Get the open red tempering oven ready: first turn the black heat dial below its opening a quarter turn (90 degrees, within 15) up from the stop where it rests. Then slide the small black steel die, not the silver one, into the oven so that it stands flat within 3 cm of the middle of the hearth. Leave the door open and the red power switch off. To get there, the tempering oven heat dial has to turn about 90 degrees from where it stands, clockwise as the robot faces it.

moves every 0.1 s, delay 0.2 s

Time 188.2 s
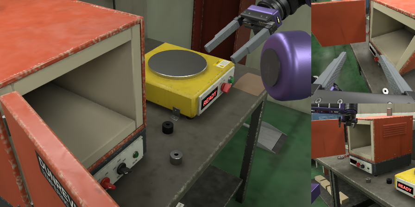C535 R537581414424544452452513587080e615552362

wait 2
R498502503500502499500
R496506507500505498500
R493510511500508496500
R492515517501512495500e488498494
R490521524501515493500e484497493
R489529532503518489500e482498495
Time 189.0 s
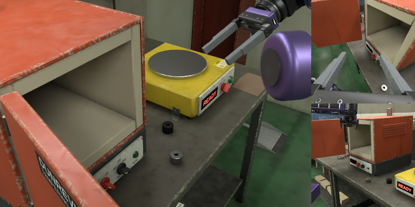C535 R534586420421550463466515593080e612552360

R489538541507521484500e479498496
R491544549512522481500e477499497
R495545556515523480500
R499542561518522481500
R503537563520521482500e476502506
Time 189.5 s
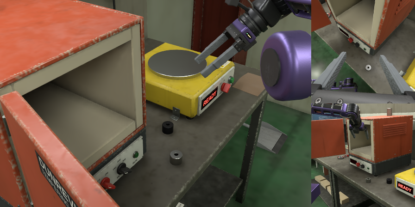C535 R530605442432573499504505600080e599551359

R505533564520520484500e478503510
R505526562521517488500e479504512
R503520558522513490500e480505514
R500515551521510492500e483505515
R498511546519508495500e485506516
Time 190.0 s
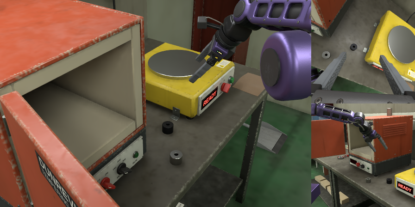C535 R532623478463578550533461586080e586553365

R495508539517505498500e488506516
R493505531515503499500e491506514
R493503524512501500500e493505512
R493502517509500501500e495504510
R495501511506500501500e497502507
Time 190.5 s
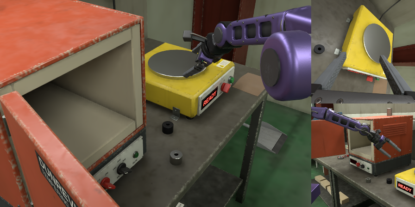C535 R530627495470565570536440571080e580556373

R497501505503500501500
R499500502502500500500
hold
R500500500500500500500
hold
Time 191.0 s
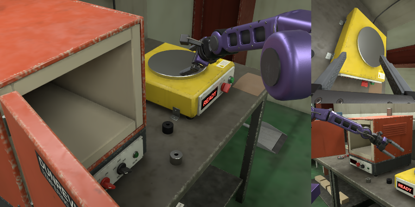C535 R528627498470560574536435567080e579557375

R500502499
R499508496503498502500
R499514493506497505496
R500516491507496506500
R498517489508496506500
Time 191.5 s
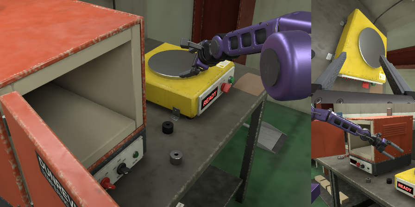C535 R528630497466556576537434565077e582556377

R498516490508496506496
R495521485510495507500e506504513
R496528479513495509495
R494532470515496510500
R495531465515499510493
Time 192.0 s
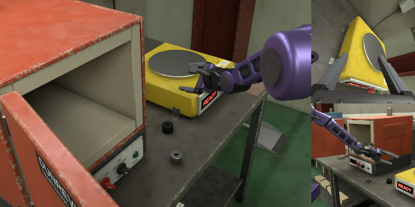C535 R526644487453533582542427554067e589558384

R494526459514502507500
R493519454513506503494
R491513451510509500500
R489508450506510497495
R486504450504508495500
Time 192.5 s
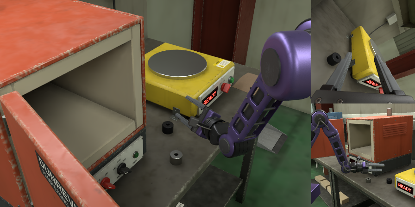C535 R522655466456511589551421535054e576566394

R483503449503505495496
R480505450502502495500
R477506449502499496496
R475508450502495497500
R474511451502492498496
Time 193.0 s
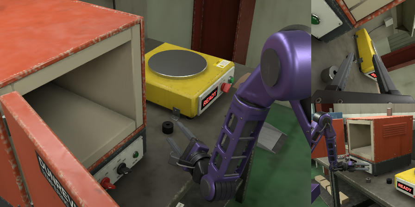C535 R512658438463510593545415527041e561569388

R473513452503489499500
R473515453503487501500
R477514461503488502500
R483510472502491501500
R490506484501495501500
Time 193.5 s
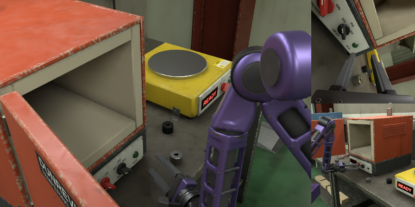C535 R498665413446505584539413531037e545579384

hold
R499501499500499500500
hold
R500500501500500500497
R497500502500498500500
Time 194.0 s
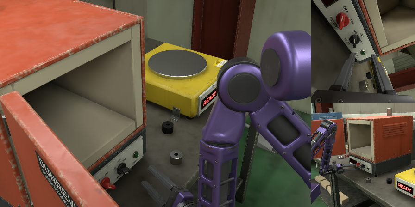C535 R495667409442504581538413532037e542581384

R493502503500494500500
R489504504500491500500
R486505505500488500497
R484506506500486500500e504500507
R483506506500485500497
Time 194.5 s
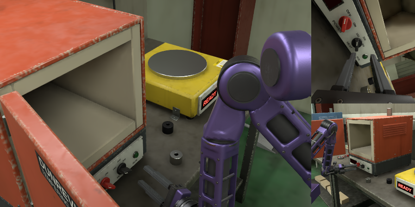C535 R490668410432504574534413536031e543581386

R482505508500487500500
R481504511499491500500
R481503511499495500500
R484502510500498500500
R489501507
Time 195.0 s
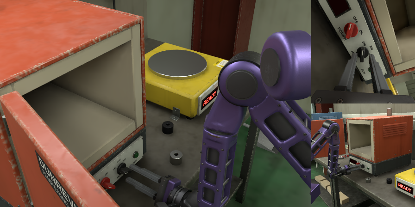C535 R481671416419504559526413542028e545582390

R495500503500500500497
R500500500500500500497
R501500500500500500474
hold
R500500500
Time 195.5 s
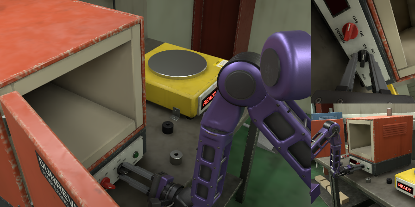C535 R478671417419504559526413542011e545583391

hold
hold
R500500500493500503500
R500500500484500510500
R500500500474500517500
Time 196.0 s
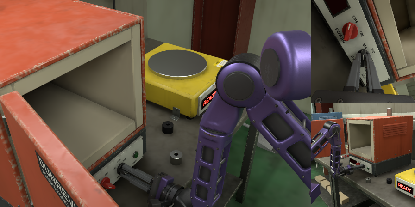C535 R478671417419503559530415544010e545584392

R500501500465500523500e513503519
R500501500460500526500
R499501499459500527500
R499502499459500527500e521512533
R499502499460500526500e530525547
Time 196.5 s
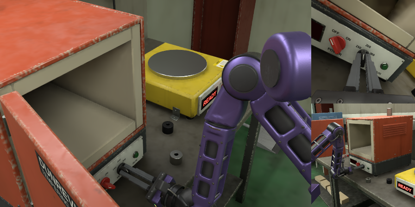C535 R478671418419502559558484580010e551587403

R499502499464501523500e538537555
R499502499470501519500e540545551
R499502498479501513500e530540536
R498501498486500508500e519527521
R498501498493500503500
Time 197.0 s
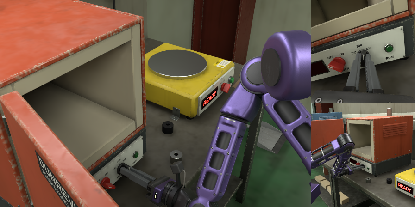C535 R478671418419503558552547571010e569606427

R498501498497501500500
hold
hold
R498501498500500498518
hold
hold
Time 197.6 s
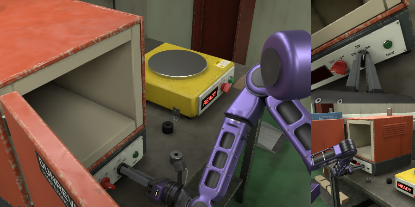C535 R478671418419503558551551569016e571609430

R500501500499501499500
R502500499500501500509e502504503
R510498494500500500500e508510506
R517495489500501499508e514512510
R520489492499505497500e514509508
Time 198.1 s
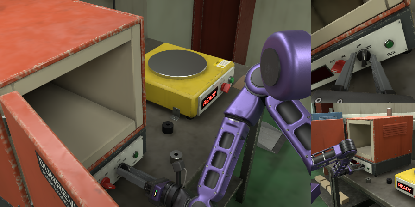C535 R479670416419504558552551568037e573611431

R519485497498508494500e515503506
R517482506497511492500
R515482514496513490505
R518483519495513488500
R524486523495512486503
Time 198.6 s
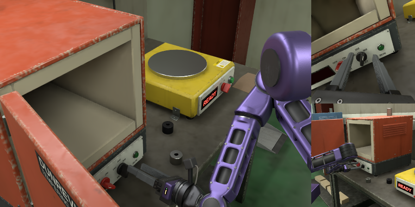C535 R488663416428514568565548558050e580610433

R530492528495510485500
R534497532495508485503
R536502537495506485500
R536506539495503484503
R534509542496500485500
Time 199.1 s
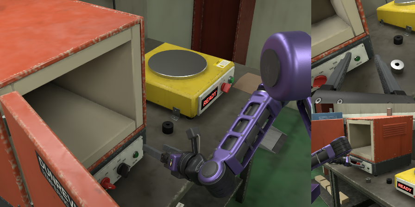C535 R504658430449537578586532540056e602598430

R529512544496497486503
R522515545496494486500
R514516547496492487503
R503516547496490488500
R495514543497489489500e505504501
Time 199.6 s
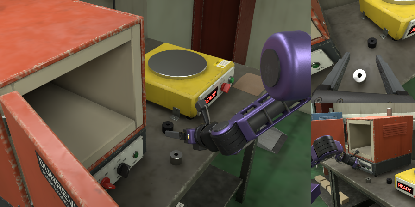C535 R519665454459556572590511543065e626595424

R492510532498490492500e499504503
R492506520498493496500
R494502510499496498500
R498501503
hold
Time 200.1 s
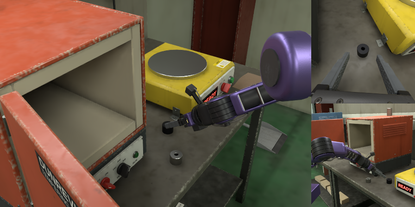C535 R517670472457565562582501557065e626596425

hold
R496509506
R492517512500500500497
R488523517
R487524518
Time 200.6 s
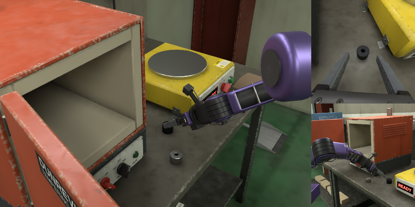C535 R515675476457566562582501557062e624599427

R489522515
R493516510
R496508506
hold
hold
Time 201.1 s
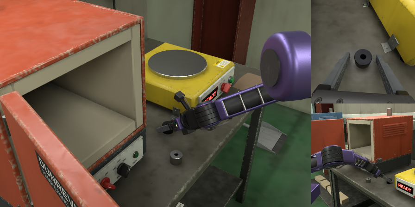C535 R511684482457566562582501557062e618608433

R501500500500501500460
R500500500500501500460
R500500500500500500460
R500500500500500500460
R500500500500500500490
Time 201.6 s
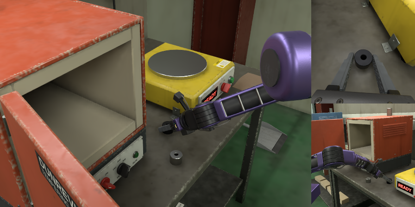C535 R511684482457566562583501556040e618608433

R500500500500500500490
R500500500500500500490
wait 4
R501489498
R502478496e506486493
R505467493
R507462489501499499500
R509459479501498497500
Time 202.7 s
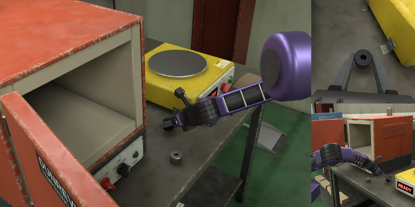C535 R512673480457566562583500556039e620602430

R510460470500498496500
R509465462500497497500e511468474
R506469457500496498500e511474475
R501472454500495498500e509476476
R497475452500494498500
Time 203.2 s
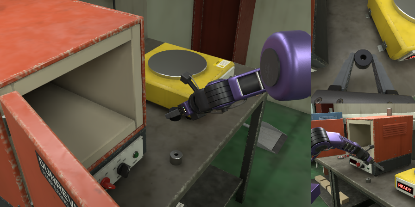C535 R516655463457567560580496560039e626584416

R494478452500494499500
R491479451499493500500
R486479450499492500500e498491490
R481481452499492501500
R475483455499491501500
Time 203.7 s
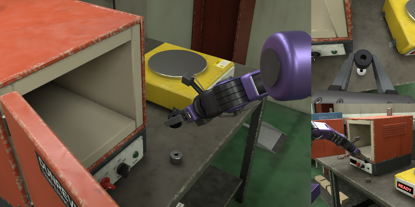C535 R512643437452568554571495570039e626574406

R470483457499491502500
R463484462499491503500
R458486467500490503500
R453489476500490503500e465498505
R450491485499491503500e462502508
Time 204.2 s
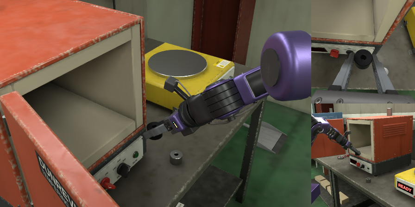C535 R493635415441567544559498581039e614570405

R450496496499494503500e460505509
R453500506500497502500e459508509
R454504513e459512510
R455506516
R456506517
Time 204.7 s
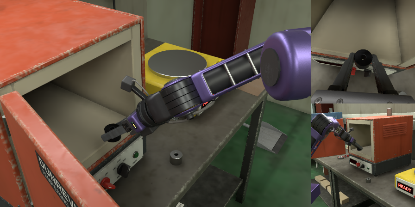C535 R467634414435566538551501586039e592573410

R457505517
R458506517
R459506516
R468505513e472521506
R477503510500499500500e480517505
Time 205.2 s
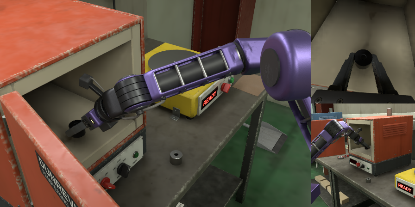C535 R443637423435565538551501586039e571583413

R489502507
R497500502
hold
hold
R501503501
